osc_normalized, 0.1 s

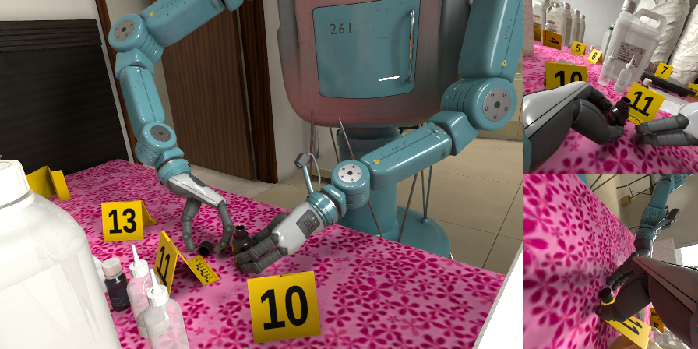R 472 -260 18, 46 7 -88, -16 99 0, 42, tips 15 18 124, 21 76 125, 4 75 125. L 490 -167 29, 11 -86 -50, -99 -13 0, 27, tips 15 -26 124, 20 -68 125, 4 -68 124. Camera 948 65 363, -86 -36 -35, -35 93 -9

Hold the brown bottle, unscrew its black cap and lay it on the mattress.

[0.000, 0.000, 0.000, 0.000, 0.000, 0.000, 0.12, 0.000, 0.000, 0.000, 0.000, 0.000, 0.000, 0.000, 0.000, 0.000, 0.000, 0.000, 0.000, 0.000, 0.000, 0.000, 0.76, 0.000, 0.000, 0.000, 0.000, 0.000, 0.000, 0.000, 0.000, 0.000]
